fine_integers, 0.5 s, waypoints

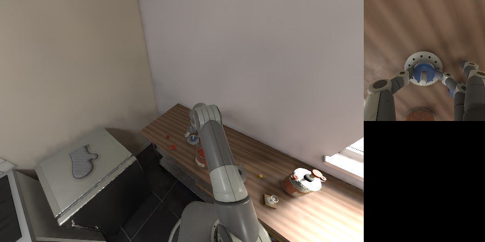R 698 187 30, 1 -1 -100, 47 -88 1, 49, tips 0 -38 176, 30 95 176, 0 34 178, -30 98 175. Base. Camera 21 171 883, 71 13 -69, 18 -98 0
69823,18677,3004,30371,7572,43,4857,0,-3773,17552,3034,9479,17627,0,3415,17761,-3034,9760,17534,0,0,0

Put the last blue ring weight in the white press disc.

69728,18754,2887,30195,7528,157,3390,0,-2738,17325,3034,9488,17619,0,1724,17308,-3034,9587,17620,-1,0,2
